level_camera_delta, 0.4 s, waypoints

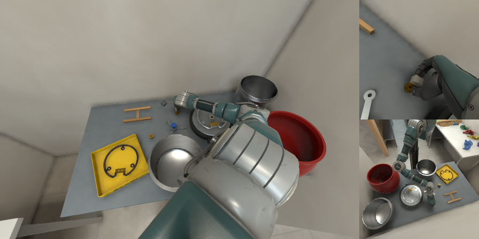R -16 696 558, 1 100 1, -20 0 98, 34, tips 15 22 124, 23 72 126, 6 71 125, -10 40 66, -21 39 60. Base. Head -48 56. Camera 734, 0 83 56, 100 0 0

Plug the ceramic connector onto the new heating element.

R500500500500500500468t500512500i500488500m500490500l500500500 B500500500 E500500
